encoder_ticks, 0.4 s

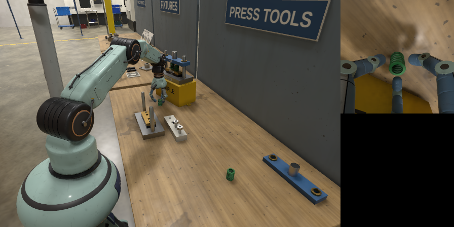R joints -50 62 52 -4 63 -60, 429 523 39, 0 0 -100, -36 93 0, 43, tips 0 -30 146, 26 15 147, -26 15 147. Torso joints 319. Base. Camera 124 -617 608, 27 83 -50, 95 -32 -2
1476,2754,2640,2007,2768,1371,43,0,-30,146,26,15,147,-26,15,147,319,0,0,2048

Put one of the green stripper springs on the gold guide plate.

1475,2756,2639,2007,2767,1372,44,0,-30,146,26,15,147,-26,15,147,319,0,0,2048
